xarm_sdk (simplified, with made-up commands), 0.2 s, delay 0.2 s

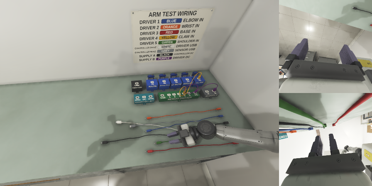R 367 -204 873, 5 88 -47, -100 5 0, 23. L 311 366 1218, 0 0 -100, 0 -100 0, 94. Base. Head -10 52. Camera 234 -13 1471, 61 -11 -79, -17 -98 0
right.set_servo_cartesian([366.7, -204.1, 872.9, -179.6, 62.0, -92.7])
right.set_gripper_position(205)
left.set_servo_cartesian([310.7, 365.6, 1218.3, -180.0, 0.0, 0.0])
left.set_gripper_position(850)
base.move(0.0, 0.0, 0.0)
head.move(-10.0, 51.9)

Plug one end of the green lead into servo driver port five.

right.set_servo_cartesian([368.2, -181.2, 868.4, -179.6, 61.9, -91.4])
left.set_servo_cartesian([310.5, 365.5, 1217.9, -180.0, 0.0, 0.0])
head.move(-9.9, 51.9)
